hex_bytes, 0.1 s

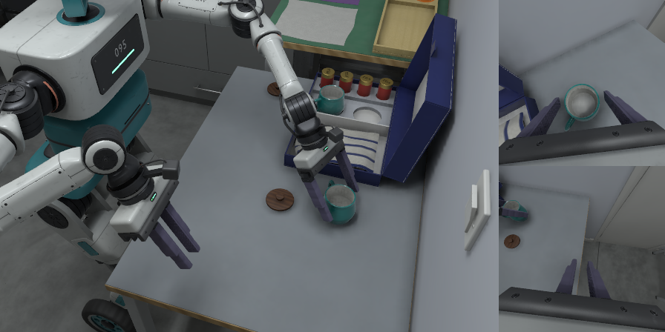R -121 725 476, 40 91 -13, -31 1 -95, 26. L 211 892 735, 41 85 -35, -64 0 -77, 108. Base. Camera 945, -1 72 69, 100 1 0

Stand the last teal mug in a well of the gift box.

800800800800800800CC8800800800800800800779800800800
